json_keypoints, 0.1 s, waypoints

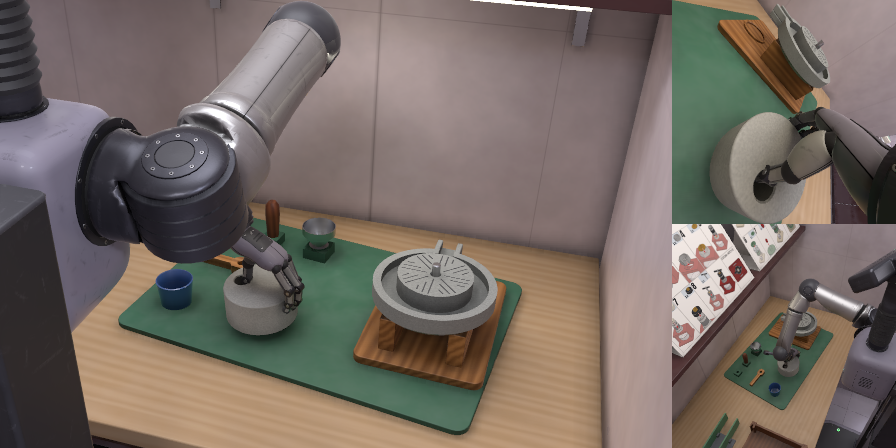R 402 -111 66, 0 0 -100, -12 -99 0, 66, tips 14 1 105, 16 78 105, 4 79 105, -11 77 102. Base. Camera -488 -460 764, 82 23 -52, 28 -96 2
{"arm": {"points": [402.1, -111.3, 186.3, 406.6, -68.3, 66.4, 396.5, -153.5, 66.2], "thumb": [14.0, 0.5, 104.6], "index": [16.4, 78.5, 104.9], "middle": [4.5, 79.5, 105.1], "ring": [-10.8, 77.0, 102.3]}, "base": [0.0, 0.0, 0.000]}

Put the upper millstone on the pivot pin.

{"arm": {"points": [401.9, -118.6, 249.5, 406.8, -83.8, 129.3, 398.3, -155.0, 129.7], "thumb": [15.6, 46.0, 95.2], "index": [17.2, 53.1, 103.3], "middle": [3.5, 65.6, 104.1], "ring": [-10.4, 71.1, 102.3]}, "base": [0.3, -0.1, 0.000]}
